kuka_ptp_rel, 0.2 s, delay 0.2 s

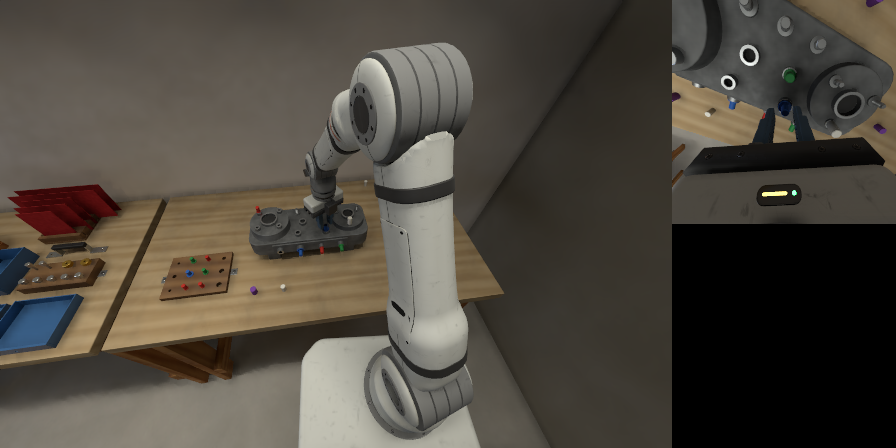R joints -19 24 114 0 43 -16, 504 155 146, -1 0 -100, 57 -82 0, 25. Torso joints 557. Base. Head -3 49. Camera 2 146 725, 65 -3 -76, -5 -100 0

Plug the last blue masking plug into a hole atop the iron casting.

PTP_REL {A1 -3.92, A2 -1.06, A3 -2.24, A4 0.04, A5 3.29, A6 3.90}
